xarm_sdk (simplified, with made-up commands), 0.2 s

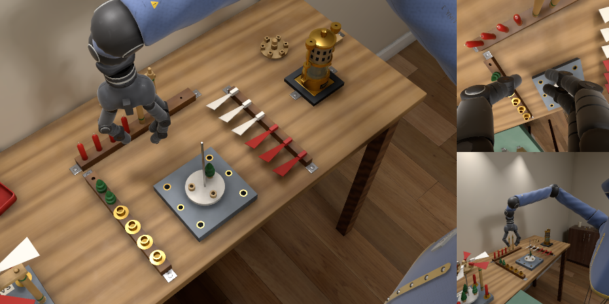R 778 108 1001, -7 -1 -100, -62 -79 5, 40, tips 0 -32 176, 15 31 178, -15 30 178. Base. Camera 192 506 1972, 35 -42 -84, -76 -65 0
arm.set_servo_cartesian([778.5, 107.5, 1001.0, 177.0, 2.8, -38.2])
arm.set_gripper_position(222)
arm.move_thumb(0.0, -31.8, 176.4)
arm.move_index(15.2, 30.5, 178.0)
arm.move_middle(-15.2, 30.3, 177.9)
base.move(0.0, 0.0, 0.0)

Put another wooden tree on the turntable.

arm.set_servo_cartesian([795.0, 157.9, 990.8, 177.7, 1.6, -23.1])
arm.set_gripper_position(223)
arm.move_thumb(0.0, -31.9, 176.3)
arm.move_index(15.2, 30.9, 178.0)
arm.move_middle(-15.2, 30.7, 177.9)
base.move(0.0, 0.1, 0.0)
